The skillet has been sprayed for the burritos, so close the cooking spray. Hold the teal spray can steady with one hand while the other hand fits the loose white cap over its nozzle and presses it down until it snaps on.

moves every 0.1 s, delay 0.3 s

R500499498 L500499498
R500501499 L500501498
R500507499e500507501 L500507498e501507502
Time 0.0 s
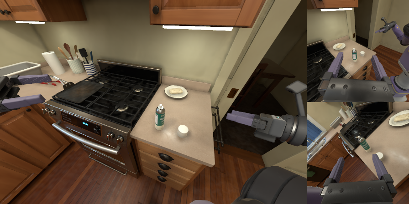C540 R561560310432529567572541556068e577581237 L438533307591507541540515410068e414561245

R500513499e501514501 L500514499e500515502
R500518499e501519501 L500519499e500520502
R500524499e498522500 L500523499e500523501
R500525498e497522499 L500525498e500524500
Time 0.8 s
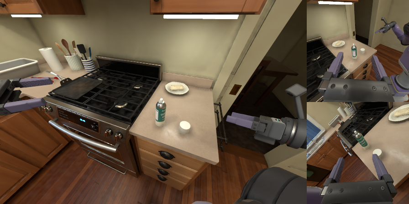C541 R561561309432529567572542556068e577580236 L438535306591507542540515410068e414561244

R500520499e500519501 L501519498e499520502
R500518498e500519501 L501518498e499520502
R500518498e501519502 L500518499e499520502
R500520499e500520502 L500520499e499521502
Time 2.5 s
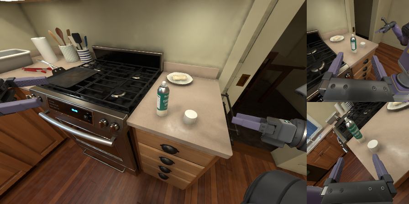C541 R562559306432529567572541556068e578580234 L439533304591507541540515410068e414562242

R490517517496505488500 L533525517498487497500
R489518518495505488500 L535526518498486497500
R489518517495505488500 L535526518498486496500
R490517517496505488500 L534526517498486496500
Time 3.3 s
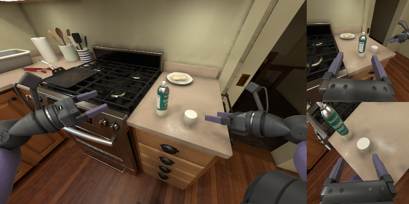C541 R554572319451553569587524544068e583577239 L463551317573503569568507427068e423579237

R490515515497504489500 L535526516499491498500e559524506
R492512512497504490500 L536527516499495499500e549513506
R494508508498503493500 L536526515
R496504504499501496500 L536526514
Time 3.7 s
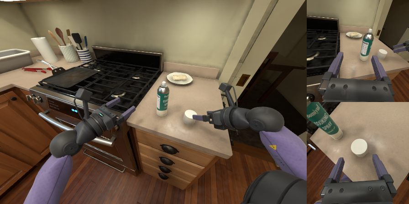C541 R549581329468567567593508536068e587572252 L481564326556501583583500444068e447592240

R498501501 L533524513
R499500499500500499500 L528521511
L519515507
L511508504
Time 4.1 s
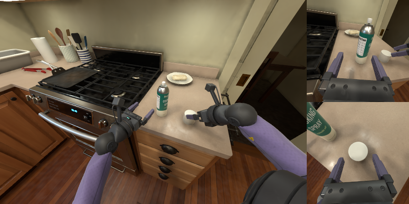C541 R547585332477571566594501533068e588570257 L494574333553501585585500447068e457593241

L505503501
L501501499
hold
hold
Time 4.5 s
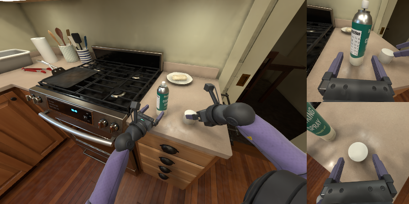C541 R547585332477572566594500533068e588570258 L504581337553501584584500447068e463592244

hold
hold
hold
R499498497 L499498497
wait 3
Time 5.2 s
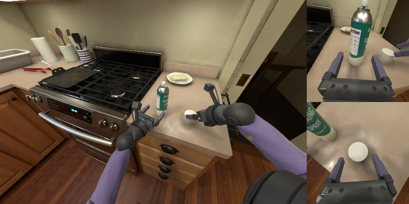C541 R547585332477572566594500533068e588570258 L504581337554502584584500446068e463592244

R499505502 L503500504
R498511507 L507500509
R496517511500501500500 L509501514501500501500
R495520512 L511502517
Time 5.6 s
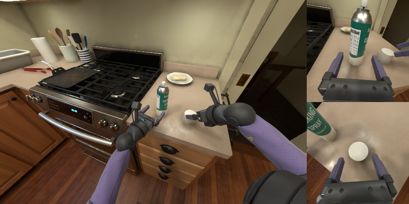C541 R546585332477572566594500533068e588570258 L504581337554502584584500446068e463592244

R495519512 L512501518
R496517510 L512501517
R497512507 L511501515
R497506503 L509501513
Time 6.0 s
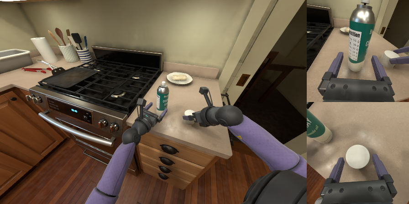C541 R545592337478572566595500532068e586571260 L508582344554501584584501446068e464588251

R498501500 L506500508
L501500504e489480518
R500499499 Le490485513
L498499498
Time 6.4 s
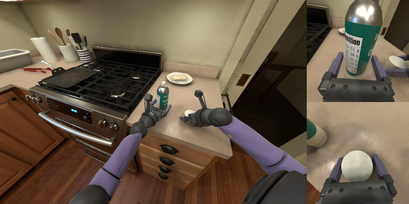C541 R544598341478572566595500532068e585572263 L514583351554501584584500446068e464580260

L500498497
R500499498500500500497 L500497497500500500497
hold
R499499498500500500497
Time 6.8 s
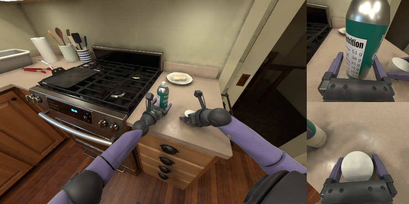C541 R544598341478572566595500532068e585572263 L514584353553501585585501447068e461575264

L500498496500500500497
R500499498500500500497
L500497496500500500497
R500499499500500500497
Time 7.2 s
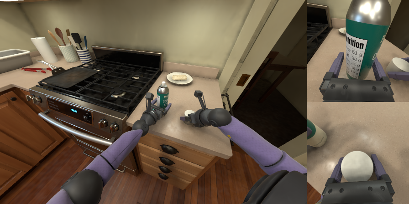C541 R544598341478572566595500532063e585572263 L514584353553501585585500447065e461575264

L499498497500500500497
R499499498500500500497
L499498497500500500497
R499499498500500500497
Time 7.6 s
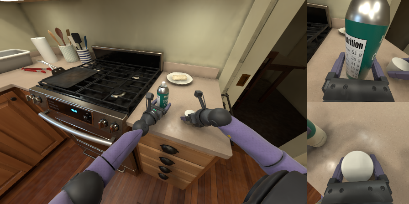C541 R544598341478572566595500532057e585572263 L514584353553502584584500446059e461575264

L500497496500500500497
R500498499500500500497
R500498499501500500497 L500497496500500500497
R500499498501500500497
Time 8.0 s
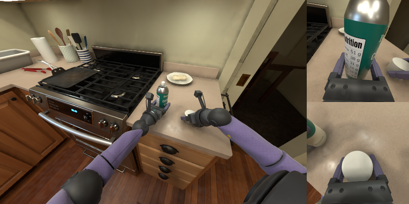C541 R544598341478572566595500532054e584572263 L514584353553502584584500446053e461575264

R499499498500500500497
R499499498500500500497
R500499498500500500497 L499497497
R500499498500500500497
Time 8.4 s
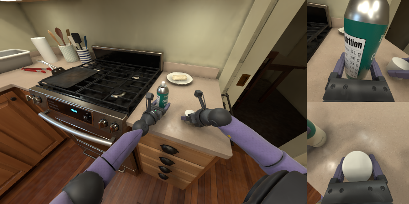C541 R544598341478572566595500532053e585572263 L514584353554502584584500446053e462576264

R500499498500500500497
R499499498500500500497
R499498498
R499492499500500500497
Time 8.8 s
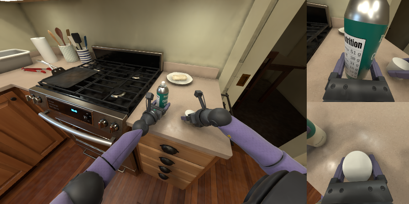C541 R544598341478572566595500532052e585572263 L514584353554502584584500446053e462576264

R499484499
R495473501
R491463503500500500497e504482522
R488458504e504475527
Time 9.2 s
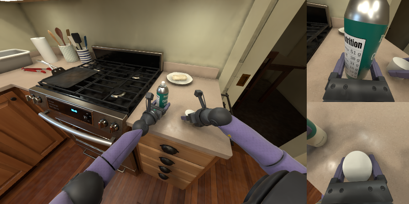C541 R544597341478572566595500532052e585572263 L514584353554502584584500446053e462576264

R486456505501499500500
R485455506
R485456506
R487457505e491477526
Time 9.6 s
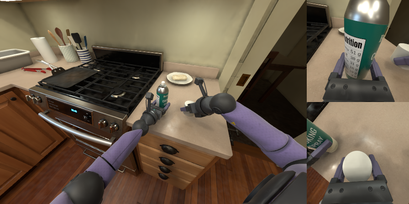C541 R540582343478572566595500532052e586564271 L514584353554502584584500446053e462576264

R488459504e482495527
R487462504 Le498495504
R488465504
R490473503
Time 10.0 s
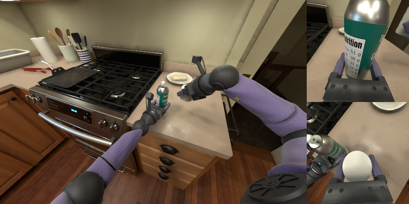C541 R534561346478572566595500532052e583551286 L514584353554502584584500446053e463577263

R493482501
R497490500
hold
hold
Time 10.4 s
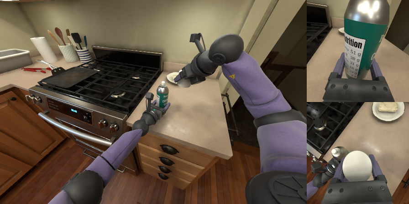C541 R529548348477572566595500533052e575550294 L514584353554502584584500446053e462575264

R493499499
R485499501
R478500503
R473500504
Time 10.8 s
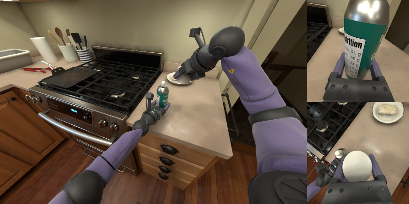C541 R529547349477572566595500533052e574550295 L514584353554502584584500446053e461575264

R470500504
R471502504
R478510502
R485518501
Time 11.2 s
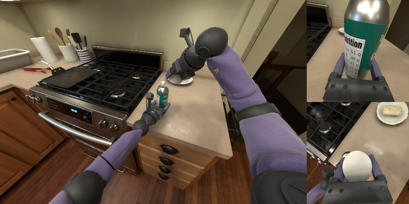C541 R519547351477572566595500532052e564551301 L514584353554502584584500446053e462575264

R493522500
R498521498
R500515497
R500509498
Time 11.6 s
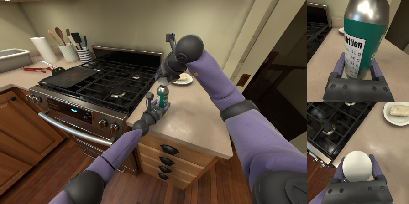C541 R510552353477572566595500532052e560553303 L514584353554502584584500446053e462575264

R499503499500500500506
R499500498500500500506
R500499498500500500506
R500499498500500500506
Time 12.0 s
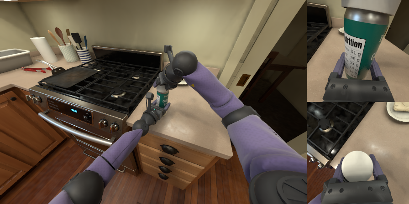C541 R510559353477571566595500533055e562557301 L514584353554502584584500446053e462575264

hold
R500499498500500500506
hold
hold
R499500498
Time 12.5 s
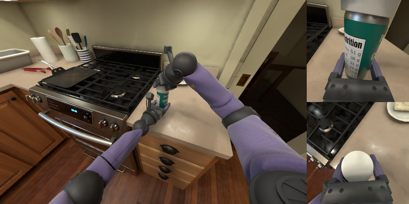C541 R510559353477572566595500533056e562557301 L514584353554502584584500446053e462575264

R499501498
R499502498
R500503498
R499502498
R499501498
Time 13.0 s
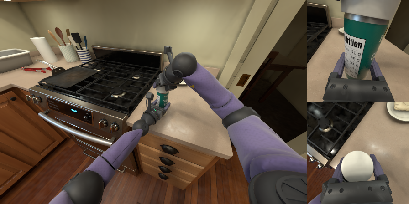C541 R510560353477572566595500533057e562557300 L514584353554502584584500446053e462575264

R499502498
R499503498
R499504499
hold
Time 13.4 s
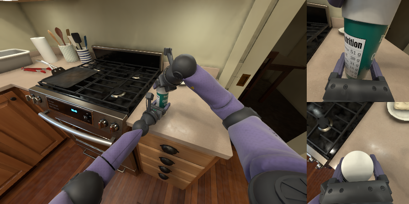C541 R510561353477571566595500533057e563557300 L514584353554502584584500446053e462575264

hold
hold
R499500498 Le496494504
hold
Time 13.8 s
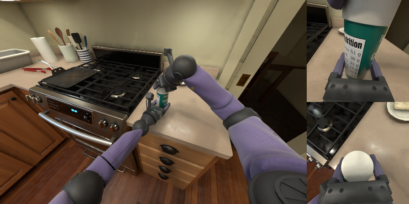C541 R510561353477571566595500533057e563558300 L514584353554502584584500446053e462575264

R498499498
R498498498
hold
hold
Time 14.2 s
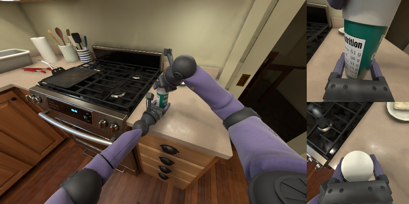C541 R510561353477572566595500533057e563558300 L514584353554502584584500446053e461574265

hold
R499498498500500501511 L500497496501500500515
hold
hold
hold
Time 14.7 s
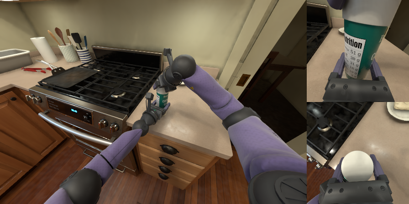C541 R510561353478572566595500533057e562558300 L514584353553502585585500447053e461574265

hold
hold
R500497496 L504495492500502499500e508508494
R501494493 L502493488e518522482
R503488488 L490496483500500500500e519528473
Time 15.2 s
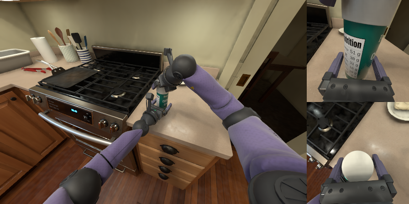C541 R510561353477571566595501533068e563558300 L514584353553501585585500447068e460574265

R505482483 L481496475500499501500
R506478479 L479493471
R507477478e510481500 L481492470
R506478479e513477499 L483491471
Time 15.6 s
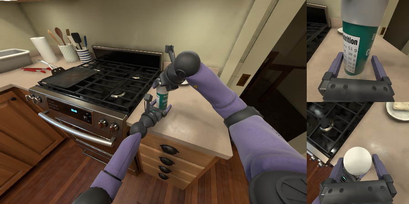C541 R511557349477571566595501533068e563556300 L512583348555502584584500445068e466582257

R506480481e509480499 L486490474501500500500
R505484485e506485499 L490492479
R503489490e502491500 L493494486
R501494494e501494500 L497495493
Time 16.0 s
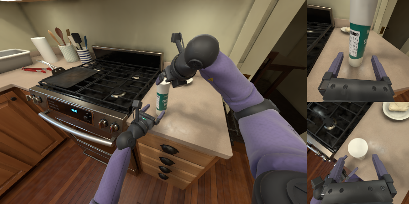C541 R514547340477571566595500533068e568547300 L503580335554502584584501446068e465593242

hold
R500499498 L500498498
hold
hold
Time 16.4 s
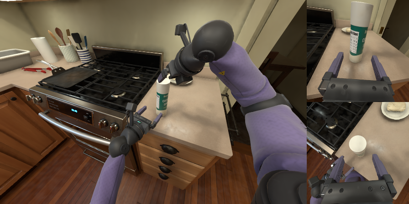C541 R515544338477571566595500532068e569544300 L501578332554502584584501446068e464594239

hold
R499499498 L500499498
hold
hold
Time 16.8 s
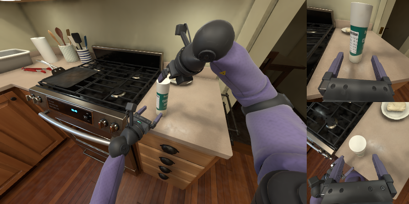C541 R515544337477571566595501533068e570544300 L501578332554502584584501446068e464594239

hold
hold
hold
hold
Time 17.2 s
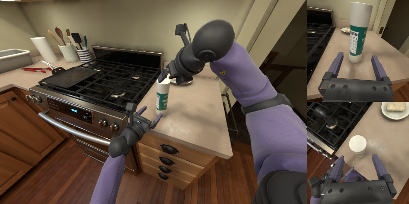C541 R515544337477571566595501533068e570544300 L501578332554502584584501446068e464594239

done
